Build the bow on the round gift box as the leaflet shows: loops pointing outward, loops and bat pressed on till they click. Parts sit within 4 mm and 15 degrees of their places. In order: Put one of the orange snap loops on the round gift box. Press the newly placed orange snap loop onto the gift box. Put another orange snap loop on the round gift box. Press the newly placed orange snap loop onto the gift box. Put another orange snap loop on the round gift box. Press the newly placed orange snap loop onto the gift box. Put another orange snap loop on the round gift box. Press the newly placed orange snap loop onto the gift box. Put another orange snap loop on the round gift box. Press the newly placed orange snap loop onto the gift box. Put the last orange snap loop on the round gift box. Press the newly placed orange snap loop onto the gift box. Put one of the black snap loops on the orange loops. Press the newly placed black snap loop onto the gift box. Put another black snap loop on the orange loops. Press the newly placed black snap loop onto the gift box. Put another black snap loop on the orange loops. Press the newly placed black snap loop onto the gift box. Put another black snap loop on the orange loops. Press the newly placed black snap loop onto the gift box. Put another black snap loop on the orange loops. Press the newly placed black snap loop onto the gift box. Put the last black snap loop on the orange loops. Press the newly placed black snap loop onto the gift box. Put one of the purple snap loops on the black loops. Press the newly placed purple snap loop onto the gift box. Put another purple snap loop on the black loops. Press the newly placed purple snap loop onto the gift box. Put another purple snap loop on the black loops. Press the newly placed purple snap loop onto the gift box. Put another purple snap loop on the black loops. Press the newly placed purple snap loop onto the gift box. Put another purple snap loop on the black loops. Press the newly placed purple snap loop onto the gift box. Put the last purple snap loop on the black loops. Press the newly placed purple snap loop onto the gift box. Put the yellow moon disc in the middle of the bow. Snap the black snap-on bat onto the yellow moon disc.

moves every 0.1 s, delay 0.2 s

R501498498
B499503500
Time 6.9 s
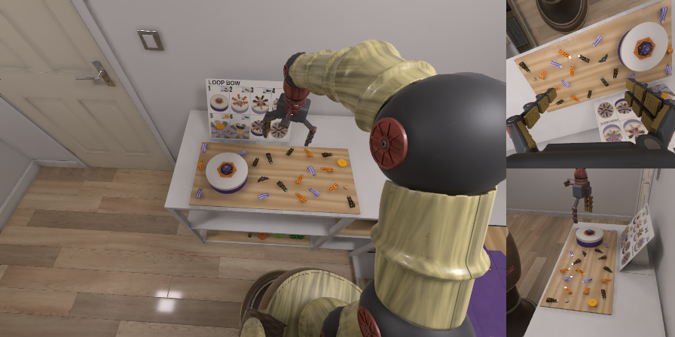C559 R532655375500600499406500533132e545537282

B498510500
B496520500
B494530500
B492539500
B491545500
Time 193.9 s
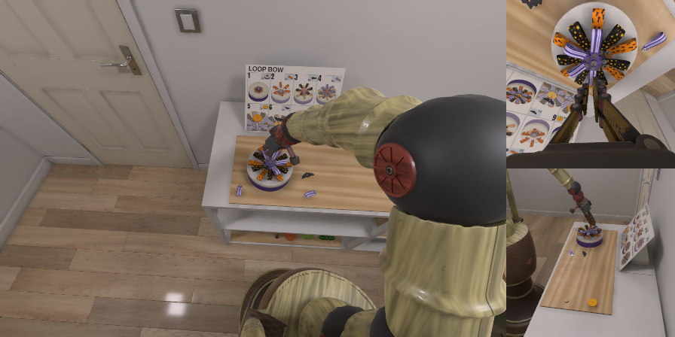C559 R519672376481591537418506442012e545536275

R545511465495465485500e510498497
R545517465495464485500e510502500
R543521466495464486500e509504505
R542525467494464488500e509506511
R539530469493464489500e509509517
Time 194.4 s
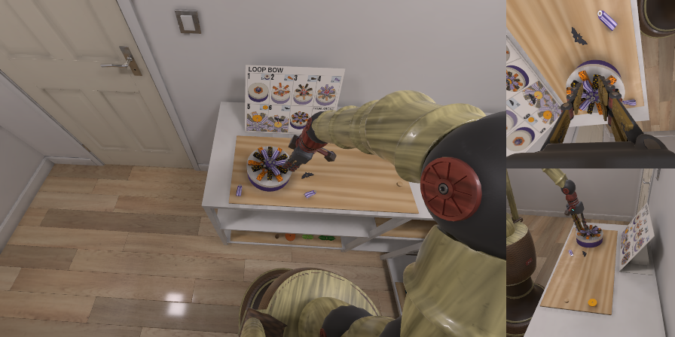C559 R542674358489597520474517405032e552534269

R536534471492465490500e509512523
R528536477493468492500e507515527
R519533484494473494500e505516529
R510527491495479495500e502514527
R505519495497486497500
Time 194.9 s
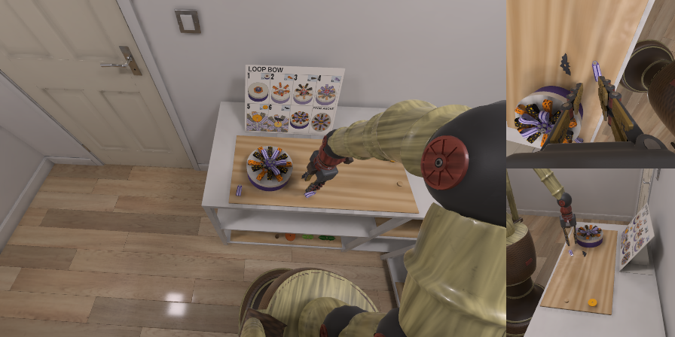C559 R558689346496600506530507405032e555538276

R502509498498493498500
hold
hold
hold
R499505500501502500500
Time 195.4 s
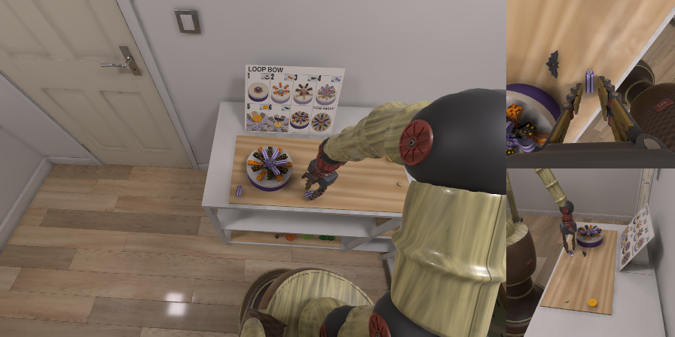C559 R560698344500600500551499414032e556542284

R498511500501504500500
R499513499
R500509499
R501505498
hold
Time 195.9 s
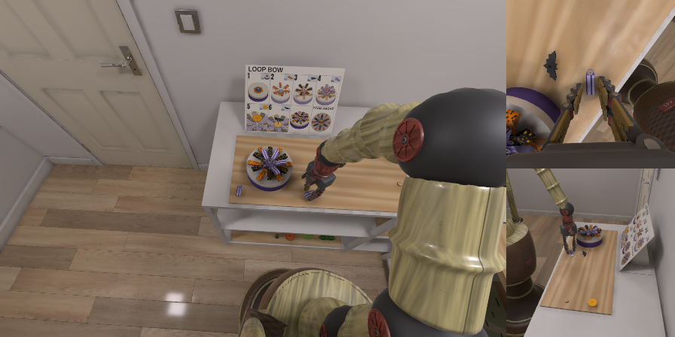C559 R560702344500600500547500412032e556544287

hold
R500498499500501500481
hold
hold
hold
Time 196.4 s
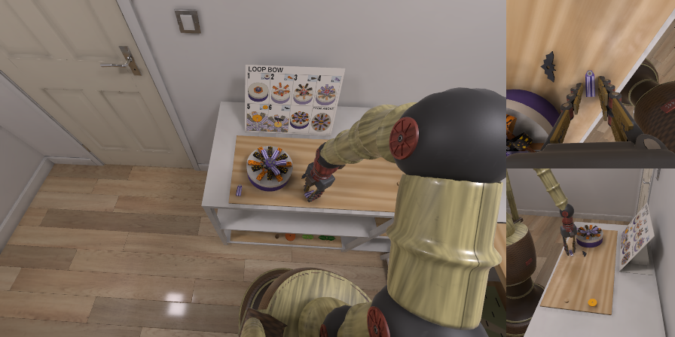C559 R560703344500600500547500412032e556545288

hold
hold
hold
hold
hold
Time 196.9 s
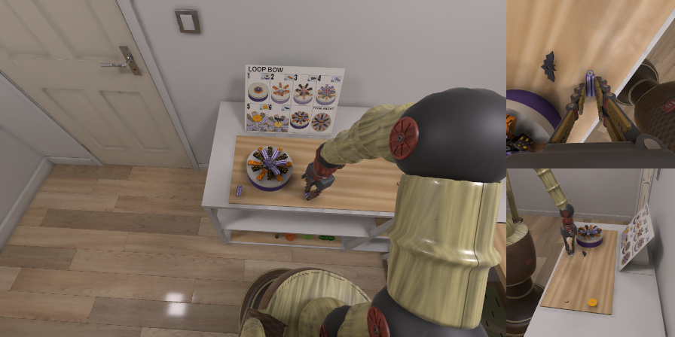C559 R560703344500600500547500411019e556545288

R501498499500500500492
hold
hold
hold
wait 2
R500499499500500501504
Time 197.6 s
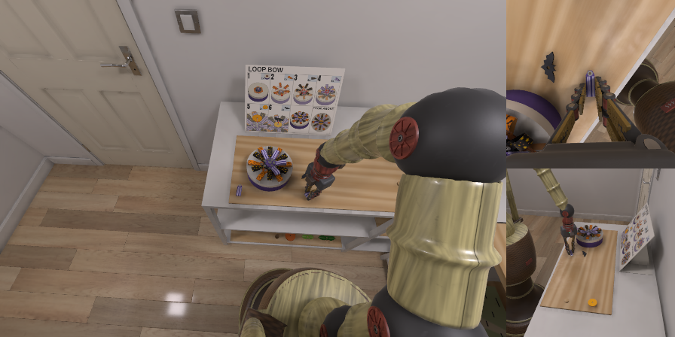C559 R560703344500600500547500411018e556545288

hold
hold
hold
R500488499500499500500
R499477499500498500500
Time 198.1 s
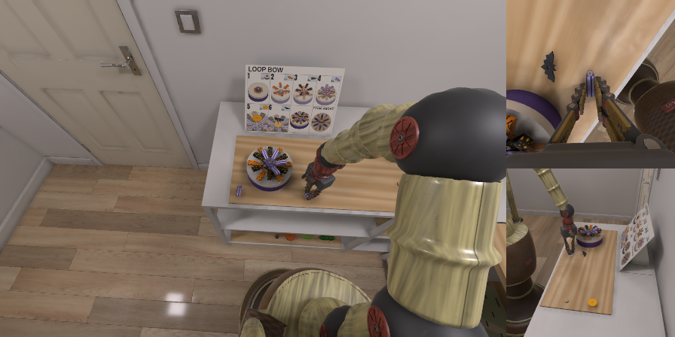C559 R560703344500600500546500411016e556545288

R494465501500495500500
R488460503500492500500
R478458508500490500500
R470462511500489500500
R463469514500488500500
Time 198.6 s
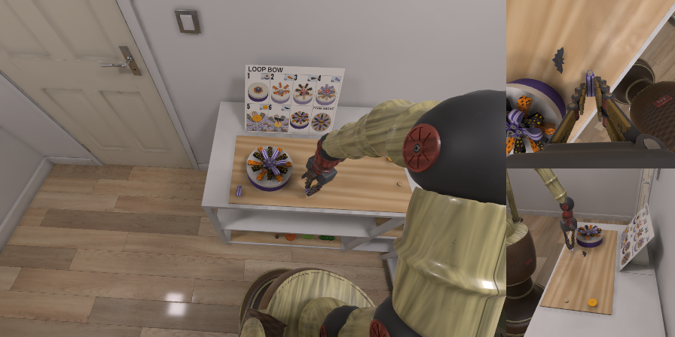C559 R556689345500600500554500416017e553538278

R460474515500488500500
R457480515499488501500
R456483516500489501500
R454488517500489501500
R454493516500489501500
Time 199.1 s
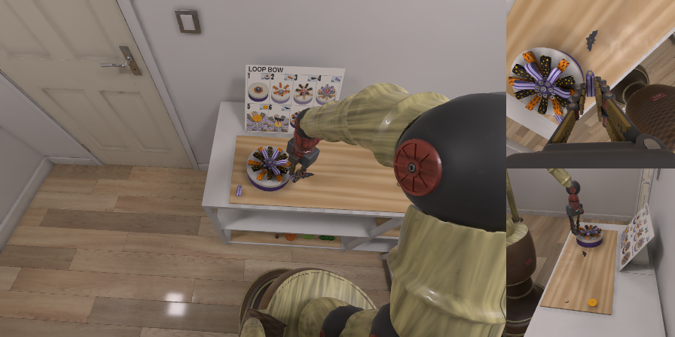C559 R539676352501600500569499427017e547535276

R457502515500489501500
R464510513501490501500
R477516508501492501500
R490516503500495501500
R499512499500498501500
